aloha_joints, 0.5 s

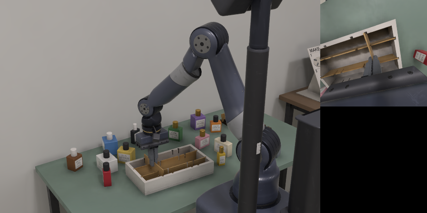R joints -26 34 101 1 47 -151, 407 172 72, -4 0 -100, 7 100 0, 2. Torso joints 518. Base. Camera -799 908 899, 77 -49 -39, -55 -84 -2
[-0.447, 0.585, 1.766, 0.025, 0.825, -2.637, 0.02, 0.518, 0.000, 0.000, 0.000]

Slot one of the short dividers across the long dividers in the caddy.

[-0.463, 0.589, 1.805, -0.006, 0.744, -2.599, 0.00, 0.518, 0.000, 0.000, 0.001]
